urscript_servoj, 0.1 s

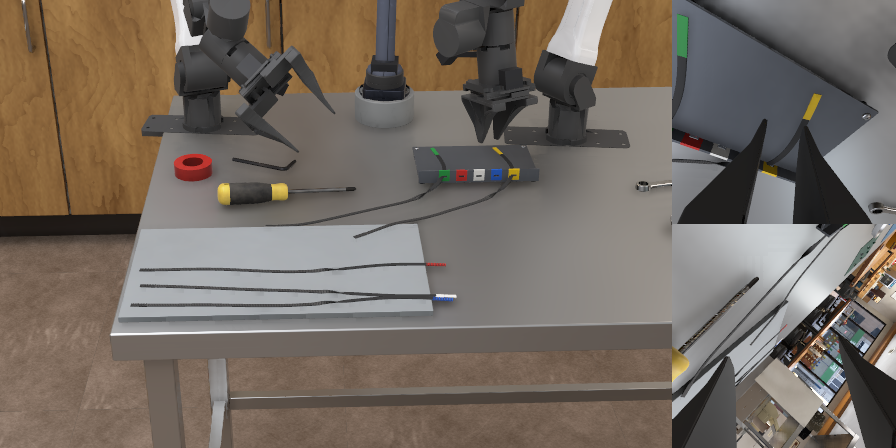R joints 27 -36 159 -1 62 29, 253 -93 81, 46 75 -47, -42 65 63, 75. L joints 49 -21 137 63 102 76, 166 170 41, 17 12 -98, -47 88 3, 25. Camera 1754 105 754, -87 -9 -48, -10 99 -1
servoj([0.4656, -0.6210, 2.7683, -0.0113, 1.0854, 0.5118]) # right
rq_move(0) # right
servoj([0.8504, -0.3645, 2.3863, 1.0983, 1.7806, 1.3304]) # left
rq_move(171) # left

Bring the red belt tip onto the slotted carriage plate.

servoj([0.8494, -0.2481, 2.2728, 1.0933, 1.8648, 1.1578]) # left
